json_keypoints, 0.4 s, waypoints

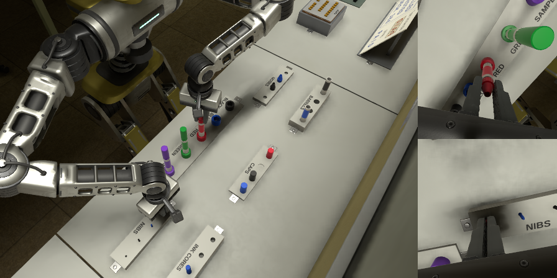R 370 -297 35, 0 0 -100, -1 -100 0, 3. L 295 -22 116, 0 0 -100, -94 -34 0, 18. Base. Camera 667 -479 906, -33 43 -84, 80 60 0
{"right": {"points": [369.6, -297.6, 154.8, 369.7, -286.1, 34.8, 369.6, -308.8, 34.8]}, "left": {"points": [294.9, -22.0, 235.7, 277.0, -28.4, 115.8, 312.4, -15.7, 115.7]}, "base": [0.0, 0.0, 0.000]}

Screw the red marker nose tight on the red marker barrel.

{"right": {"points": [369.8, -297.5, 155.0, 369.9, -287.4, 35.0, 369.7, -307.4, 35.0]}, "left": {"points": [295.2, -22.3, 235.7, 269.5, -29.3, 115.8, 320.2, -15.5, 115.6]}}
